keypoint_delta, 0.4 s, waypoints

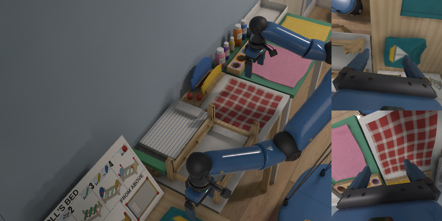R 288 1160 1333, 0 100 0, -63 0 -77, 94. L 12 1160 672, 0 100 0, -63 0 -77, 94. Base. Camera 1312, -6 72 69, 100 9 0

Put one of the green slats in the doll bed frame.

R500500500 L500500500 B552513503
